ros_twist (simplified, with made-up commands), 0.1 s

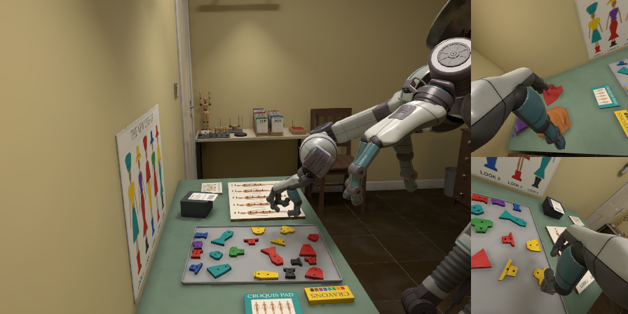R 598 -176 83, 1 -2 -100, 75 -66 3, 20, tips 24 30 134, 25 86 135, 9 54 93. L 498 416 403, 2 1 -100, -94 -35 -3, 119, tips 22 14 152, 30 -130 154, 6 -130 154. Base. Camera 783 1053 645, -1 -96 -26, -100 1 -2

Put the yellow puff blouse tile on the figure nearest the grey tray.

right_twist: {linear: {x: -0.006, y: 0.003, z: -0.130}, angular: {x: 0.02, y: -0.01, z: -0.05}}
right_gripper: {position: 0.019}
right_thumb: {thumb_x: 0.000, thumb_y: 0.000, thumb_z: 0.000}
right_index: {index_x: 0.000, index_y: 0.000, index_z: 0.000}
right_middle: {middle_x: 0.000, middle_y: 0.000, middle_z: 0.000}
left_twist: {linear: {x: 0.000, y: 0.000, z: 0.000}, angular: {x: 0.00, y: 0.00, z: 0.00}}
left_gripper: {position: 0.119}
left_thumb: {thumb_x: 0.000, thumb_y: 0.000, thumb_z: 0.000}
left_index: {index_x: 0.000, index_y: 0.000, index_z: 0.000}
left_middle: {middle_x: 0.000, middle_y: 0.000, middle_z: 0.000}
cmd_vel: {linear: {x: 0.000, y: 0.000}, angular: {z: 0.00}}
